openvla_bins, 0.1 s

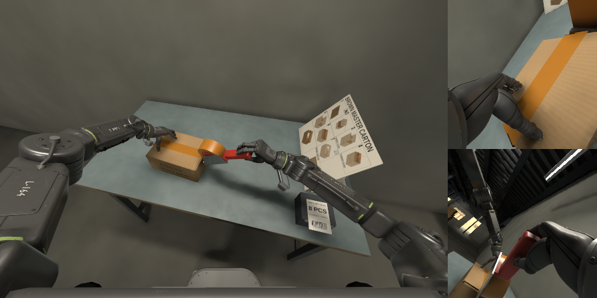R 58 17 573, -85 6 52, -42 -68 -60, 16, tips 9 22 104, 20 51 105, 4 51 107, -8 36 47, -18 35 43. L -272 -28 798, 2 62 79, -63 62 -47, 81, tips 13 12 103, 18 -89 104, 4 -90 105, -11 -90 102, -23 -88 85. Base. Head 0 50. Camera 707, 0 -64 -77

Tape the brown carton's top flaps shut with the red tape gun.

128 126 130 128 126 130 4 129 128 128 128 128 128 128 128 128 128 128 128 128 128 128 128 128 128 128 128 128 255 128 128 128 128 128 128 128 128 128 128 128 128 128 128 128 128 128 128 128 128
